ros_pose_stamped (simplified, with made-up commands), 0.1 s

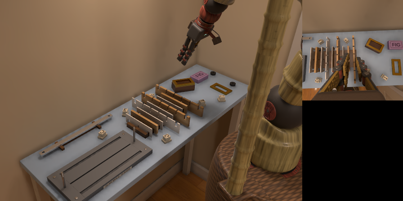R 548 11 258, 38 14 -92, 36 -93 0, 18. Camera -440 662 834, 74 -37 -56, -44 -90 2
pose: {position: {x: 0.5478, y: 0.0113, z: 0.2579}, orientation: {x: -0.962, y: -0.179, z: -0.202, w: 0.036}}
gripper: {position: 0.0182}

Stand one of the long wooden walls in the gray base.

pose: {position: {x: 0.5489, y: 0.0132, z: 0.2504}, orientation: {x: -0.962, y: -0.182, z: -0.200, w: 0.037}}
